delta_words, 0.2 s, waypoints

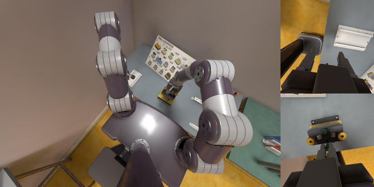R 244 742 324, 0 100 0, 82 0 -57, 11. L -130 764 426, 0 100 1, 57 -1 82, 66. Base. Camera 913, 0 92 38, 100 0 0

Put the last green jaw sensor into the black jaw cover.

R down 15 tipaway 0 close 11 L near 1 tipaway 0 B500500500
